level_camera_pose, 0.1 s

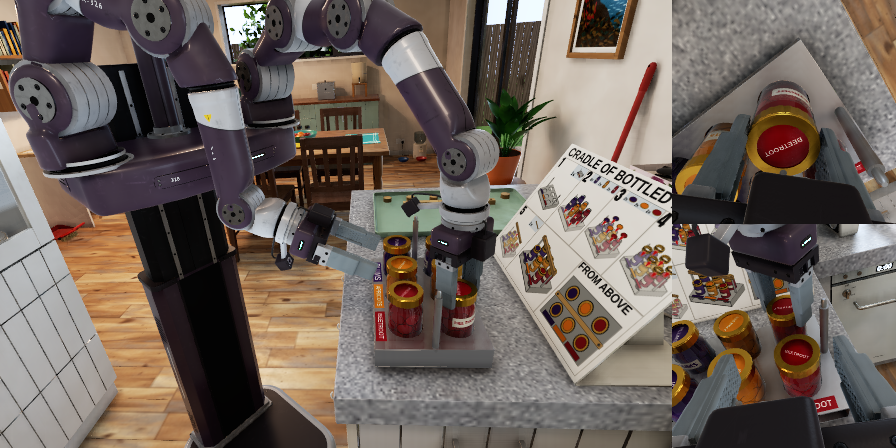R 36 301 511, 91 39 -14, -15 0 -99, 80. L 178 363 486, 2 100 -1, -78 1 -63, 56. Base. Camera 480, -3 43 90, 100 6 0
R509575378591539486485500401080 L544591372502600499422501437056 B500500500

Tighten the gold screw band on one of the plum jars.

L544592372502600498428500431045
